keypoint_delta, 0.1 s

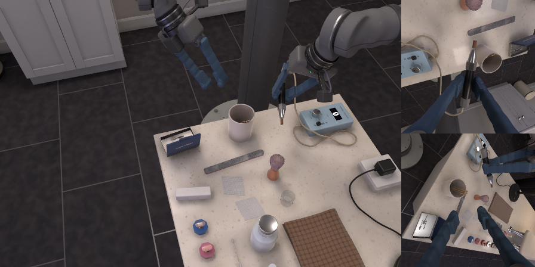R 17 624 628, 52 81 -27, 69 -58 -43, 40. L 196 684 637, -30 93 23, -95 -31 3, 17. Camera 1611, -2 80 60, 100 2 0

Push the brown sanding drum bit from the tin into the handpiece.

R487494507500500501500500501 L502512481538519474506503479
